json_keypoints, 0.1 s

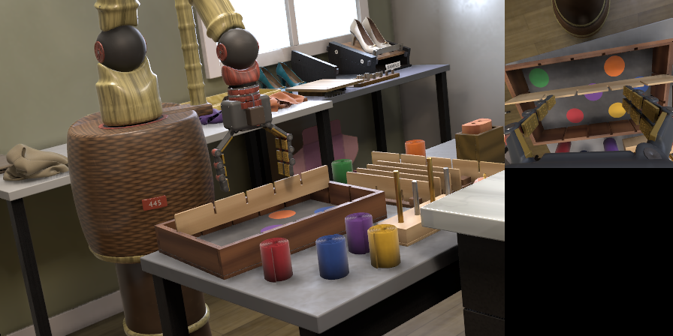R 550 177 106, 0 0 -100, -22 98 0, 132. Camera 2051 -202 498, -95 24 -23, 27 95 -14
{"arm": {"points": [549.2, 177.5, 226.2, 566.1, 103.0, 106.5, 533.0, 251.3, 105.9]}}

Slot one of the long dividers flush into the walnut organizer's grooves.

{"arm": {"points": [549.9, 177.3, 216.5, 567.7, 102.8, 96.9, 532.2, 250.6, 96.1]}}
